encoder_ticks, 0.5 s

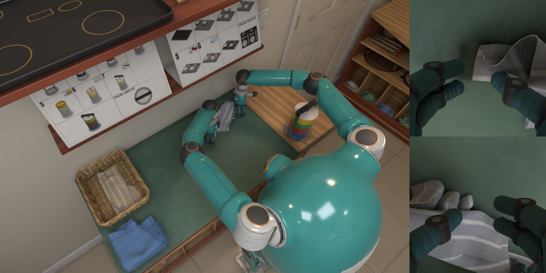R joints 88 41 -79 66 92 -77 -117, 578 -153 78, 2 4 -100, -94 34 0, 29, tips 0 -23 145, 12 23 146, -12 23 146. L joints 89 24 -83 58 -89 75 10, 546 29 26, -2 -3 -100, 74 -67 0, 25, tips 0 21 146, 12 -20 147, -12 -21 147. Torso joints 478. Base. Camera -76 447 1148, 48 -29 -83, -55 -83 -3
3047,2518,1147,2801,3093,1167,712,29,0,-23,145,12,23,146,-12,23,146,3056,2318,1100,2709,1033,2902,2158,25,0,21,146,12,-20,147,-12,-21,147,478,0,0,2048

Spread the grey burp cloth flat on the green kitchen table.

3057,2489,1133,2759,3097,1152,476,29,0,-24,145,12,23,146,-12,23,146,3050,2314,1098,2702,1031,2897,2153,25,0,21,146,12,-21,147,-12,-21,147,479,0,0,2048
